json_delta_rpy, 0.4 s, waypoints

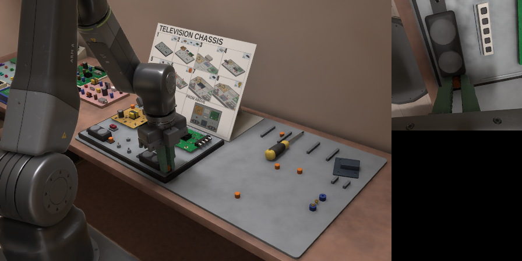R 415 68 742, 1 0 -100, 99 -13 1, 11. Base. Camera -167 -620 1355, 61 61 -50, 68 -73 -7

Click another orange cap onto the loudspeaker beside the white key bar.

{"arm": {"position": {"x": -1.0, "y": -0.7, "z": -0.4}, "rotation": {"roll": -0.3, "pitch": 0.5, "yaw": -0.4}, "grip": 0.23}}
